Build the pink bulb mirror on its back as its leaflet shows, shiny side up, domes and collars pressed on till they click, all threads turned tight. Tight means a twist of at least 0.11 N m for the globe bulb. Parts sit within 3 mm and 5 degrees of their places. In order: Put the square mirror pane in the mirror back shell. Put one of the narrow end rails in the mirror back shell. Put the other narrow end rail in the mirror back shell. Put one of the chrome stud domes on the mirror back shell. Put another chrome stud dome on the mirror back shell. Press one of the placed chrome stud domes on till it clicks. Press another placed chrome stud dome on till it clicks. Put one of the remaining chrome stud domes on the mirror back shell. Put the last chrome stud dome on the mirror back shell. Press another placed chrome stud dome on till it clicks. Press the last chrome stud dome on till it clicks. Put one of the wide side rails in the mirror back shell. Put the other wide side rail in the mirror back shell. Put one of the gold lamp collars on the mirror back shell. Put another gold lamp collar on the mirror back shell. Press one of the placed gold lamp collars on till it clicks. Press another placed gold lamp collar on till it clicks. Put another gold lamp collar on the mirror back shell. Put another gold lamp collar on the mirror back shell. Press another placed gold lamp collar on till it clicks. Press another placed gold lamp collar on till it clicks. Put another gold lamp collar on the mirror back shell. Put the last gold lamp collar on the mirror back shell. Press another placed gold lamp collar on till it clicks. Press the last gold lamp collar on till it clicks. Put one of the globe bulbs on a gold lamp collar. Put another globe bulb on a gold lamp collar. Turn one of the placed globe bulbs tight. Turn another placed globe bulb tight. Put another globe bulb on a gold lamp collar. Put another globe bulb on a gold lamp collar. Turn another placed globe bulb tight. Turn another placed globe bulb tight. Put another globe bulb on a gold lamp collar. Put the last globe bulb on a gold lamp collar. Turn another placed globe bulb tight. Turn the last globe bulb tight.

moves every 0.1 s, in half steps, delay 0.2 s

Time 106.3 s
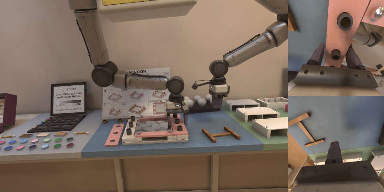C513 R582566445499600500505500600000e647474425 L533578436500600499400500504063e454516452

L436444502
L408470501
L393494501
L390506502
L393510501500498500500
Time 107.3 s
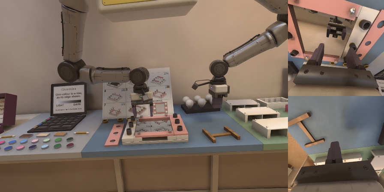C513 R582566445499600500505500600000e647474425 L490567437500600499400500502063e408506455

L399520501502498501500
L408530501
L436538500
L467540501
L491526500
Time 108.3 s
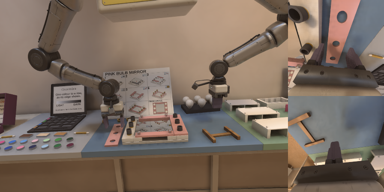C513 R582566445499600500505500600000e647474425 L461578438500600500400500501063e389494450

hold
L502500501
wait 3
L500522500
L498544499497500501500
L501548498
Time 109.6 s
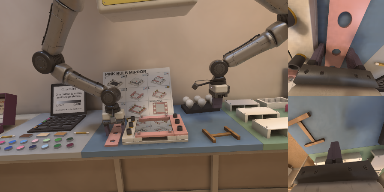C513 R582566445499600500505500600000e647474425 L461587438500600499400500501063e393497450

L500500500500500500460
L500500500500500500460
hold
L500500500500500500460
L500500500500500500490
L500500500500500500490
L500500500500500500490
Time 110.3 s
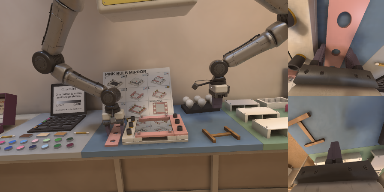C513 R582566445499600500505500600000e647474425 L461587438500600499400500501054e393497450

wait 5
L500488500
L500472500
L500452500
L500434500
L500422500
L504422502500502500500
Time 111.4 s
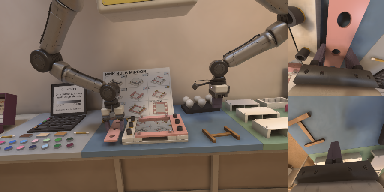C513 R582566445499600500505500600000e647474425 L461578438500600499400500501054e389494450

L520436504
L536458507500504500500
L542492508
L534518506
L518526504
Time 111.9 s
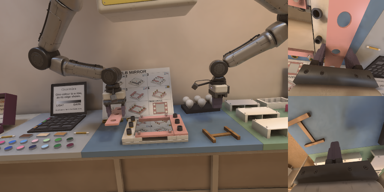C513 R582566445500600500505500600000e647474425 L467565439500600499400500504054e390494453

L506520501
L500512500
hold
hold
hold
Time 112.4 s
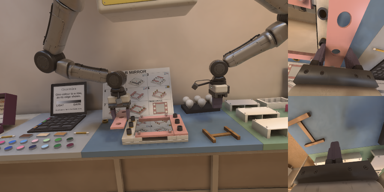C513 R582566445499600500505500600000e647474425 L469569439500600499400500504054e393496453

hold
L524502500
L546506499
L555512498500502500500
L543514497
L522514499
L507512499
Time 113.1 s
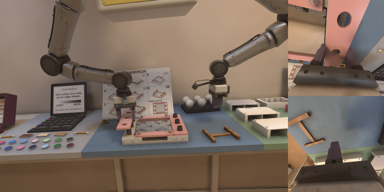C513 R582566445500600500505500600000e647474425 L478571439499600499400499505054e402502454

L500508500
L500506500
L500506500
L500506500
L500504500
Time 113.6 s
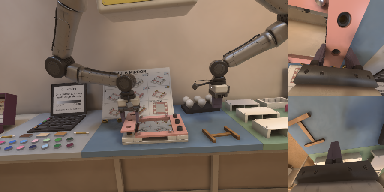C513 R582566445499600500505500600000e647474425 L480574439500600499400500505054e403503454

L500504500
L500504500
hold
hold
hold
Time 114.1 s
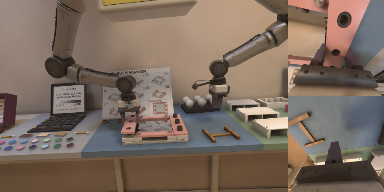C513 R582566445499600500505500600000e647474425 L480575439500600499400500505054e404503454

L500510500
L500520500
L500522500
L500520500500500500510
L500512500500500500509
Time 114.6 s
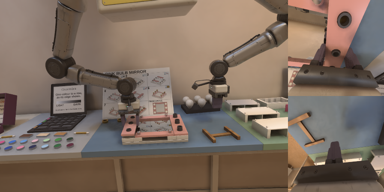C513 R582566445500600500505500600000e647474425 L480578439499600499400500505054e404504453

L500504500
hold
hold
L500500500
hold
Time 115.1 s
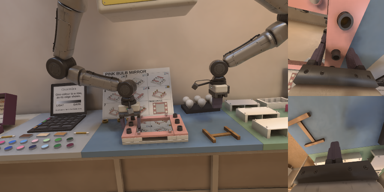C513 R582566445499600500505500600000e647474425 L480580439499600499400500505063e405504453

hold
R480504511500516500540 L500482500
R457506523500534500540 L499466502500496500479
R437508533500548500540e462554516 L494460513500472500500
R431510537500556500540e453560517 L495466522500446500500
R429510541500560500540 L495478531500432500500
R428510540500560500540 L495490537500428500500
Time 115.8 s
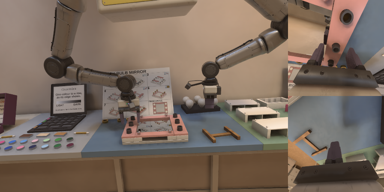C513 R571568451500600500537500593007e640484428 L479573441500600499401500485063e402503452

R428510540501560498535 L495496541502426501500
R428510540500560500500 L493498541502424501500
R428510540500560500500 L494498539500424500500
R428510540500560500500 L493498541500426500500
R428510540500560500500 L493498541500426500500
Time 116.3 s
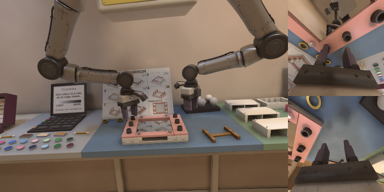C513 R552571462500600500581500559051e623501429 L478571451500600499434499425042e399504444

R430510539500560500500 L493498541500426500500
R436514535500558500500e424540504 L494498539503426499500
R444518532502554501500e431532502 L495496541502426501500
R462520522503542499500 L496496540500426500500
R479520513500530500500 L495498541500426500500
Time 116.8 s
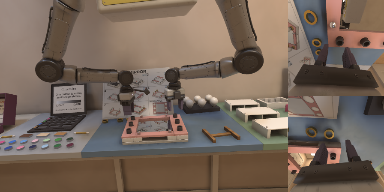C513 R534574472500600500600500509051e602513430 L476570462500600500496500400042e400506438

R492514503500516500500 L494498539500426500500
L494498539500426500500
R500500500 L494500539500426500500e521512483
R501500503500500500500 L495502537502426501500e523514482
L495506531502426501500
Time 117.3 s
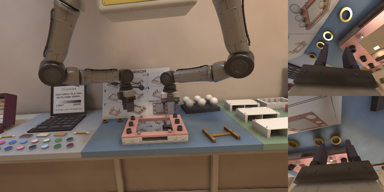C513 R531577473500600500600500495051e597515429 L474570473500600499561499421042e405509432

R500500500 L496514524500426500500
L497522516500426500500
L500526511500430500500
L500526504500446500500
L499520502500462500500
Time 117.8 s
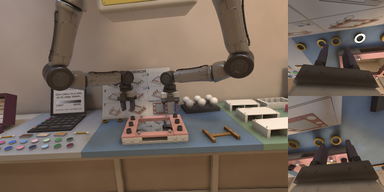C513 R531577473500600500600500495051e597515429 L474574479500600500597500476042e414514425

L497510501502480501500
hold
L501500498500500500500
hold
R500504500 L500504500
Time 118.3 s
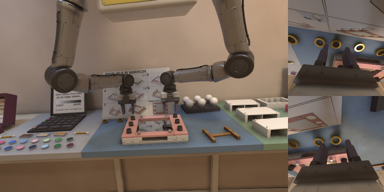C513 R531577473500600500600500495051e597515429 L474577479500600500600500494042e417515421

R500522500 L500522500
R500540500 L500542500
R501546498502500501500 L501548498
R501538498 L500540500
R500522500 L500522500
hold
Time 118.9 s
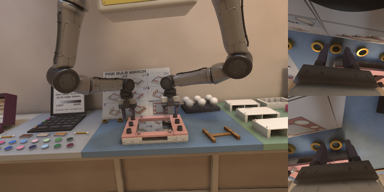C513 R531585473500600500600500495051e595515428 L474585479500600500600500494042e420516422

L500500500
R500500500500500500460 L500500500500500500460
R500500500500500500460 L500500500500500500460
R500500500500500500460 L500500500500500500460
hold
L500500500500500500463
